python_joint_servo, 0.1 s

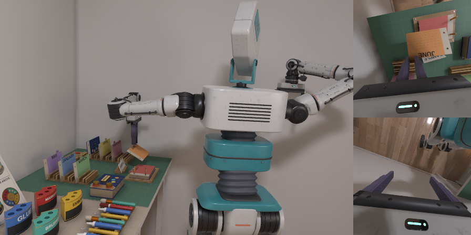R joints 8 119 22 122 -49 98 -141, 285 -335 375, 0 0 -100, 0 100 0, 128. L joints 57 72 -52 88 83 -95 90, 443 475 143, 0 -5 -100, -97 22 -1, 18. Torso joints 400. Base. Camera -1027 360 561, 98 -8 -17, -7 -100 6
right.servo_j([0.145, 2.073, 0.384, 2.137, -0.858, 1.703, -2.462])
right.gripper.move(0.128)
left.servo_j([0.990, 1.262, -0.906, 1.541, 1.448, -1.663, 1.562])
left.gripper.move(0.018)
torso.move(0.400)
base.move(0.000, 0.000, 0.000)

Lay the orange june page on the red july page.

right.servo_j([0.144, 2.074, 0.384, 2.137, -0.858, 1.702, -2.462])
left.servo_j([0.916, 1.313, -0.881, 1.484, 1.626, -1.625, 1.476])
left.gripper.move(0.000)
